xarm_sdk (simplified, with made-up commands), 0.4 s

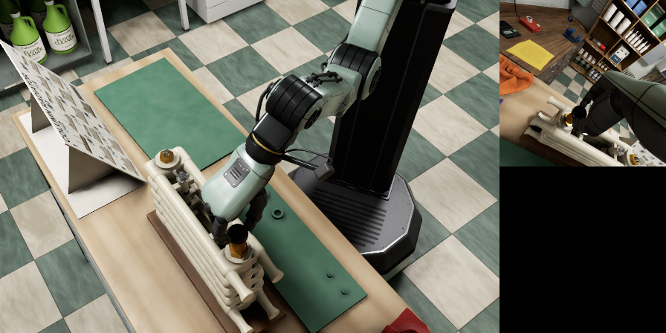R 789 -127 314, 0 0 -100, 84 -54 0, 17, tips 20 30 149, 20 79 150, 8 54 75, -14 51 67. Base. Camera 1227 77 1126, -56 -23 -79, -38 93 0
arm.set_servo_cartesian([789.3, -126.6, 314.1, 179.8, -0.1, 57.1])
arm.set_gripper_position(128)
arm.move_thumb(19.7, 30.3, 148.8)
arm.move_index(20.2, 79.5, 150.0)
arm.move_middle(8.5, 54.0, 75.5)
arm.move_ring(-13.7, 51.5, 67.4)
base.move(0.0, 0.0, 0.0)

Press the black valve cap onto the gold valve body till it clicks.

arm.set_servo_cartesian([789.3, -126.7, 308.9, 179.8, -0.1, 57.1])
arm.set_gripper_position(14)
arm.move_thumb(20.7, 50.4, 143.7)
arm.move_index(23.2, 60.3, 144.6)
arm.move_middle(8.5, 54.2, 76.1)
arm.move_ring(-13.7, 50.6, 67.9)
